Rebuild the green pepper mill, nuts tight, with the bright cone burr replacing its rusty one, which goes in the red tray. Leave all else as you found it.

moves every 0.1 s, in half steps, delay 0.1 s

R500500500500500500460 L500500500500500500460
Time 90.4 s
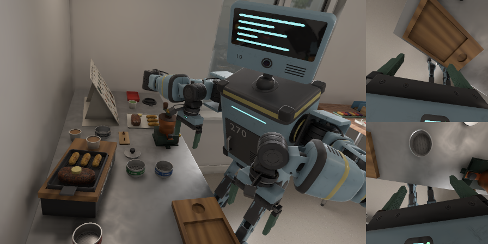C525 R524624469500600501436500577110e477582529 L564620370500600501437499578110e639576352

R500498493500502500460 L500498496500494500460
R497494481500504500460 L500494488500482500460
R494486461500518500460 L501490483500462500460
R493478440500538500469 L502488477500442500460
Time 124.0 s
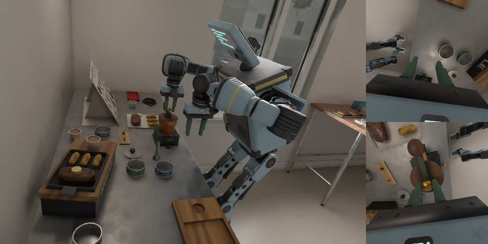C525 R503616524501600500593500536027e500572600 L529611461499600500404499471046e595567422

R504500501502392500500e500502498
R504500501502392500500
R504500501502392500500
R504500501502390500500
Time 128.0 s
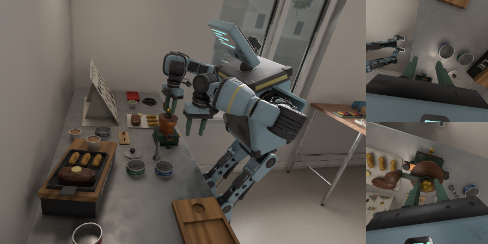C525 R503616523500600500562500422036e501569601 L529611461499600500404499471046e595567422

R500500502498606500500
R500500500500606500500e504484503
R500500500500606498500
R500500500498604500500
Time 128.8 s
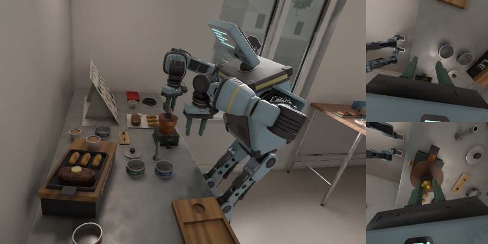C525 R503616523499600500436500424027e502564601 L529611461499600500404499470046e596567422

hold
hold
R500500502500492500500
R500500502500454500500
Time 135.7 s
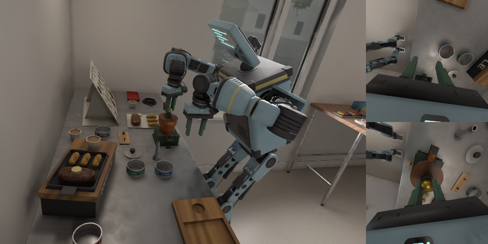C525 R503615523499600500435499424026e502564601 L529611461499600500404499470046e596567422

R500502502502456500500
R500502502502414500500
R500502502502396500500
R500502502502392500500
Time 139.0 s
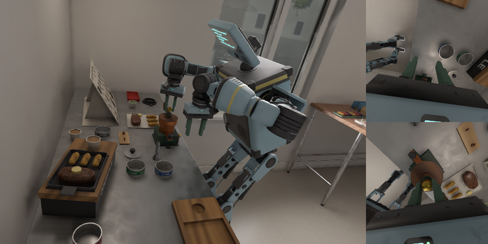C525 R503614523500600500402500518026e500576599 L529611461499600500404500470046e596567422

R502464551500510500500e497458548
R502466580500526500500e495464576
R504472601500540498500e497476597
R504494611500546498500
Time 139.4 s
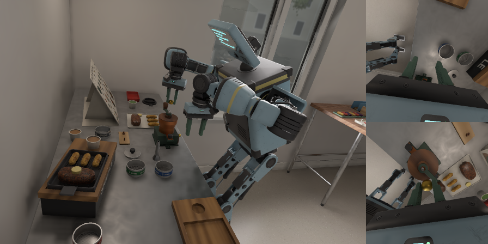C525 R504607534499600500404499527026e499568609 L529611461499600500404499471046e596567422

R504512613500548498500
R503544607500550498500
R504564593500550498500
R503586576500550498500
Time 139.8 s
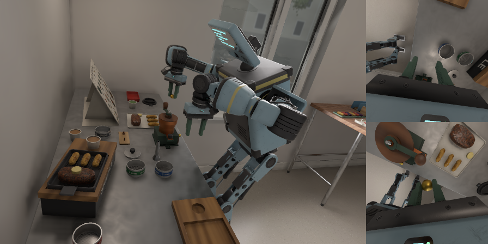C525 R504610558500600500420500559026e500571633 L529611461499600500404500470046e596567422

R503600558500548500500e517544567
R502608539500548500500e514544544
R501610527500546500500e511552529
R501608516500538500500e507560514
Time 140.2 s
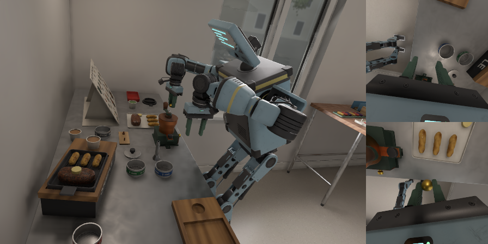C525 R505631571500600500447500585026e504581648 L529611461499600500404499471046e596567422

R500598508500526500500e507556507
R501578504500512500500
R500554500
R500536500
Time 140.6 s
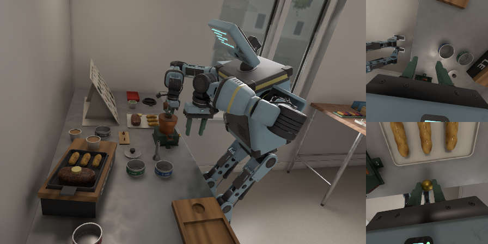C525 R505652574501600501466500594026e505592650 L529611461499600500404499470046e596567422

R500522500500500500516
R500510500
hold
hold
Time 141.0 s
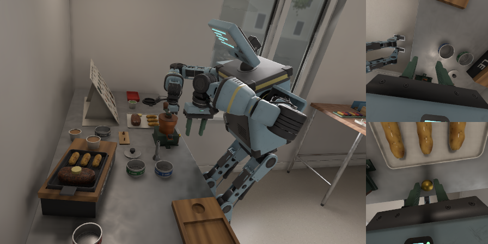C525 R505658573501600500466500594041e506595650 L529611461499600500404499470046e596567422

L500500502
L493500513
L488500528
L477498553
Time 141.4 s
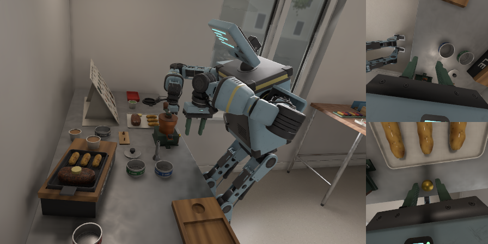C525 R505658573500600500466500594042e506595650 L529611463499600500404500470046e595567422

R500498500 L466496577
R500492500 L458496598
R500486500 L454496609e415482557
R500474500 L451496611e415478567
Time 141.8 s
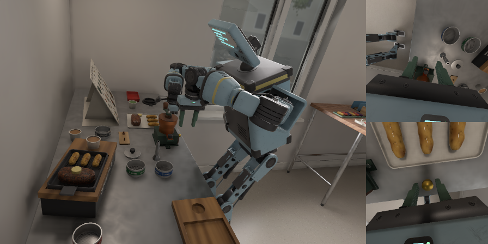C525 R505656573500600500466500594042e506595650 L521610481500600500404500470046e582565429

R500458500 L451496611e420482572
R500436500 L453498611e423488579
R500418500 L453498611e430488584
R500418500 L457496602
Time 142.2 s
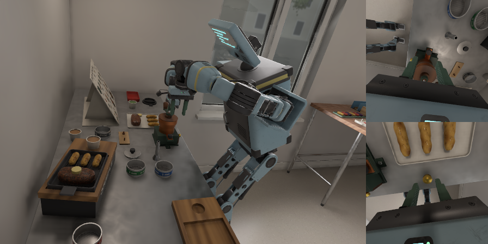C525 R505645573500600500466500594042e505590650 L511610506500600500404500470046e564561445

R500430500 L464496587
R500450500 L474498560
R500470498 L483498535
R500488498 L493500517
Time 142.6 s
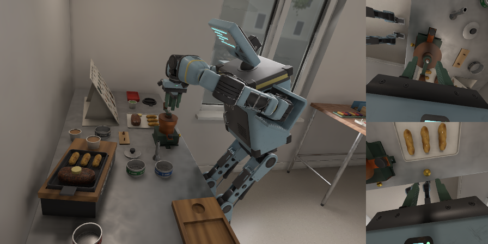C525 R505632574500600500466500594042e505583650 L504609522500600500404500470046e553560461

hold
hold
hold
R500500500 L498510502
L495522503500502500500
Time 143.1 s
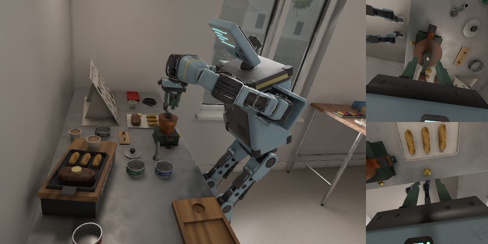C525 R505631573500600501466500594042e505583650 L503609524500600500404500470046e552560463

L495536503500504500500
L495544503500504500500
L496538501
L498526502
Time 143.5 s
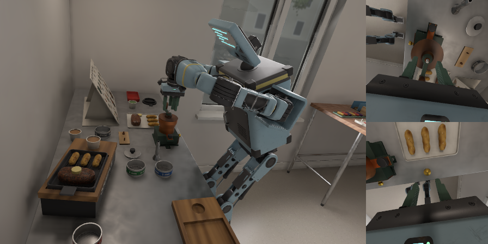C525 R505631573500600501466500594042e505583650 L502616524500600500404500472046e551563464

L500516500
L500512500
L500506500
L500502500
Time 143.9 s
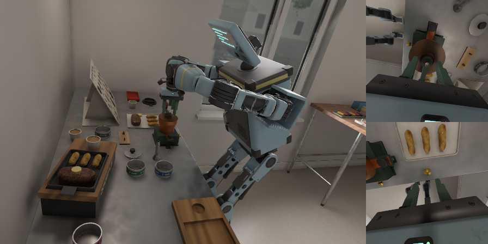C525 R505631573500600501466500594042e505583650 L502620525500600500404500473046e550566464

hold
L500500500500500500460
L500500500500500500460
L500500500500500500460
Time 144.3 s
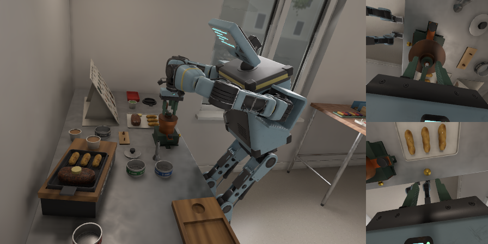C525 R505631573500600501466500594042e505583650 L502621525500600500404500473036e550566464

L500500500500500500471
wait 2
L500492500
L500480500
L500462500
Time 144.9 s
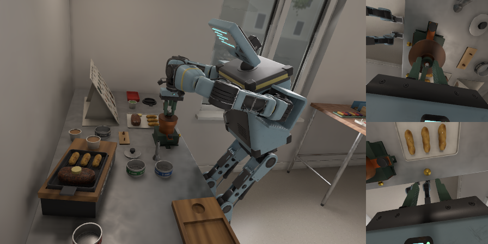C525 R505631573500600501466500594042e505583650 L502620525500600500404500473028e550566464

L503452496
L512450482
L524458460
Re498500500 L538476434e541484437
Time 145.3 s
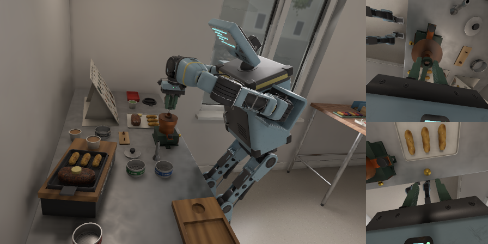C525 R505631573500600501466500594042e505583650 L503611523500600500404500473028e552561463

L549494416e552492423
L555516409
L552530412
L549552418
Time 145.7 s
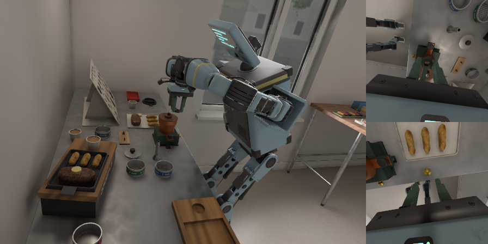C525 R505630573500600500466500594042e505582650 L513609506499600500404499473028e563560447

L543560425
L538576434
L533586447500502500500
L525594458e535542468
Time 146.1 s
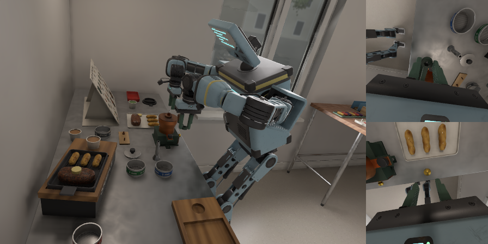C525 R505631573500600501466500594042e505582650 L522623489499600500404500473028e575569432

L518598469e522542480
L512598482e510544490
L506590491
L503572496
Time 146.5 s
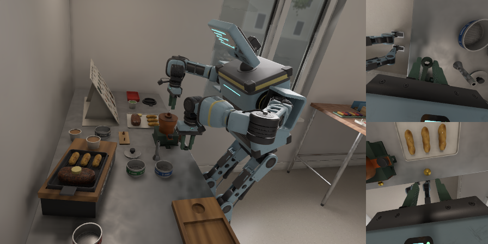C525 R505631573500600501466500594042e505582650 L527644482500600500404500473028e580579427

L500554500
L500534500
L500524500500500500517
L500512500
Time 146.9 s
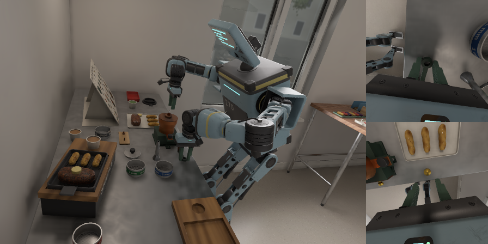C525 R505631573500600501466500594042e505582650 L527657482500600500404500473028e580585427

hold
hold
R500498498500500500514
R498492487 L500498500
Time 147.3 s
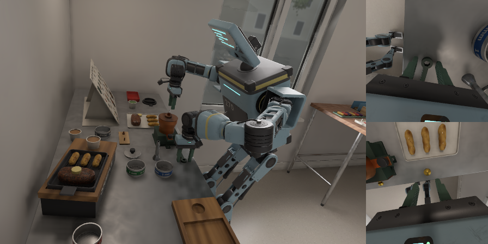C525 R505631573500600501466500594042e505582650 L527658482500600500404500473045e580586428

R497482473
R498468449
R499454424 L500496500
R497444404 L500482500
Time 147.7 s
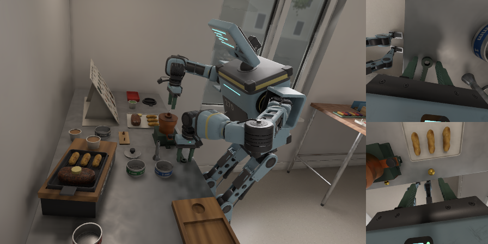C525 R505627567501600501466500594056e502580644 L527658482500600500404500473045e580586428

R495440393 L501464496
R496440389e492458386 L505440485
R497444391e501458390 L509418473e530456484
R498456396e509470394 L511410465
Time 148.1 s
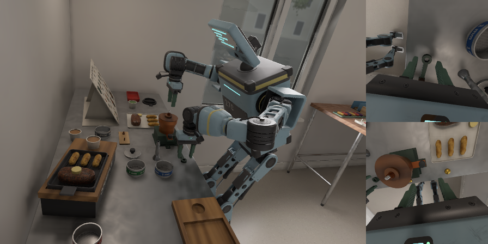C525 R504614545501600501466499594056e499573620 L527650481500600500404499474045e582582426

R496470407e514478411 L513418464
R496492436 L510442471
R496508467 L505464483
R496512489 L502482492
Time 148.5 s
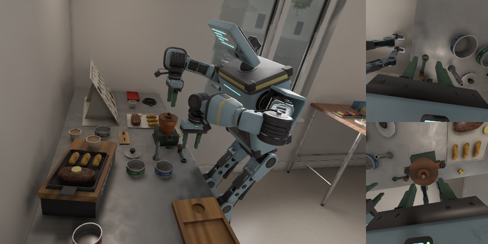C525 R504607525501600501466499594056e501568601 L530633473499600500404499474045e589574423

R498504498
R500500500500500502500
hold
R500502500
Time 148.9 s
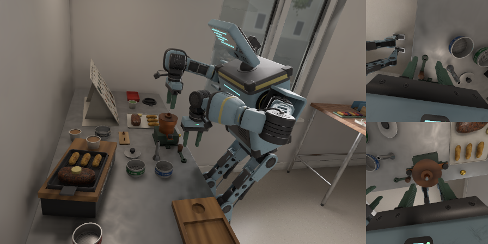C525 R503609524500600501466499594056e501568599 L530631472500600500404499474045e590573423

R500514500
R500530502
R500548502
R500558500
